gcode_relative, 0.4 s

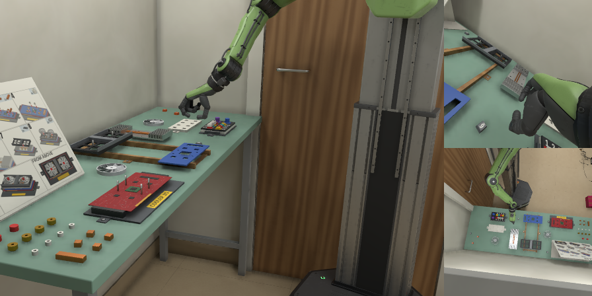R 200 -625 81, 6 -8 -99, 28 -96 9, 13, tips 18 28 106, 17 67 108, 6 43 74, -10 40 66. Base. Camera 1541 302 454, -82 -49 -28, -52 85 3

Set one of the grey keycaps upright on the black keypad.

G91 G1 X-0.4 Y-0.2 Z0.7 A0.0 B0.0 C0.0 S13.1
M100 (base) -0.1 0.0 5.6
